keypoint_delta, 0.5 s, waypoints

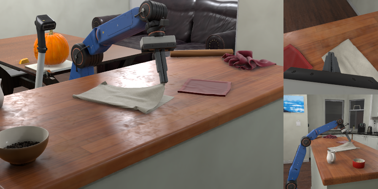R 77 432 1480, 13 85 -51, -97 0 -25, 2. Camera 1568, 0 31 95, 100 1 0

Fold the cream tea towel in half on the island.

R517537507493501498502500501
